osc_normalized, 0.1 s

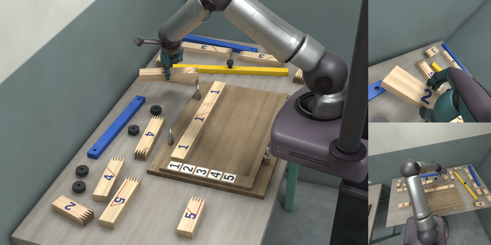R 640 -156 113, 1 0 -100, 50 -86 0, 36, tips 15 21 124, 24 71 125, 6 71 125, -10 41 57, -22 41 52. Base. Camera -267 1314 1148, 40 -70 -59, -87 -49 -2

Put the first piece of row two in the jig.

[-0.123, 0.089, -0.001, -0.002, -0.004, 0.140, 0.57, 0.000, 0.000, 0.000, 0.000, 0.000, 0.000, 0.000, 0.000, 0.000, 0.000, 0.000, 0.000, 0.000, 0.000, 0.000, 0.000, 0.000, 0.000]
